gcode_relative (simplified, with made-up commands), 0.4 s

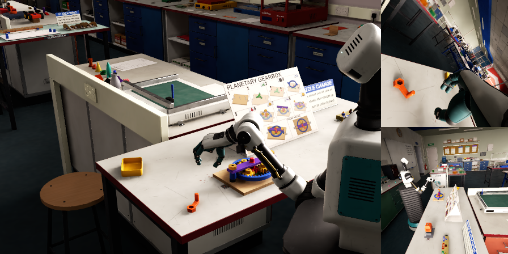R 524 -272 148, 31 -18 -93, 92 32 25, 43, tips 15 18 124, 24 75 125, 6 76 125, -10 40 66, -22 39 60. Base. Camera -68 1056 885, 41 -83 -38, -90 -43 -3

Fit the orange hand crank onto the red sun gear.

G91 G1 X2.3 Y11.1 Z-10.1 A1.3 B2.4 C2.0 S42.2
